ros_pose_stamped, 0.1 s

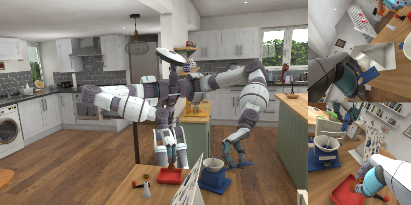R 609 -173 123, 2 3 -100, 100 -10 2, 11, tips 22 41 153, 34 74 155, 9 72 154. L 913 44 208, 62 -13 -77, -16 95 -28, 31, tips 22 -33 153, 34 -84 154, 9 -84 154. Base. Camera 1728 -460 691, -96 18 -20, 19 98 -5
right_pose: {position: {x: 0.6089, y: -0.1732, z: 0.1230}, orientation: {x: -0.740, y: -0.672, z: -0.020, w: 0.005}}
right_gripper: {position: 0.0113}
right_thumb: {thumb_x: 0.0215, thumb_y: 0.0413, thumb_z: 0.1529}
right_index: {index_x: 0.0335, index_y: 0.0740, index_z: 0.1547}
right_middle: {middle_x: 0.0086, middle_y: 0.0720, middle_z: 0.1537}
left_pose: {position: {x: 0.9132, y: 0.0437, z: 0.2083}, orientation: {x: -0.123, y: 0.933, z: -0.110, w: 0.319}}
left_gripper: {position: 0.0308}
left_thumb: {thumb_x: 0.0218, thumb_y: -0.0332, thumb_z: 0.1530}
left_index: {index_x: 0.0336, index_y: -0.0844, index_z: 0.1545}
left_middle: {middle_x: 0.0091, middle_y: -0.0845, middle_z: 0.1543}
base: {forward: 0.0000, left: 0.0000, turn_left: 0.000}

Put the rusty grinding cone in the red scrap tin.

right_pose: {position: {x: 0.6038, y: -0.1814, z: 0.1110}, orientation: {x: -0.746, y: -0.666, z: -0.001, w: 0.000}}
right_gripper: {position: 0.0000}
right_thumb: {thumb_x: 0.0222, thumb_y: 0.0556, thumb_z: 0.1487}
right_index: {index_x: 0.0318, index_y: 0.0651, index_z: 0.1516}
right_middle: {middle_x: 0.0081, middle_y: 0.0665, middle_z: 0.1518}
left_pose: {position: {x: 0.9122, y: 0.0437, z: 0.2083}, orientation: {x: -0.123, y: 0.933, z: -0.110, w: 0.319}}
left_gripper: {position: 0.0161}
left_thumb: {thumb_x: 0.0225, thumb_y: -0.0502, thumb_z: 0.1488}
left_index: {index_x: 0.0325, index_y: -0.0759, index_z: 0.1525}
left_middle: {middle_x: 0.0087, middle_y: -0.0772, middle_z: 0.1521}
base: {forward: 0.0001, left: 0.0000, turn_left: 0.000}
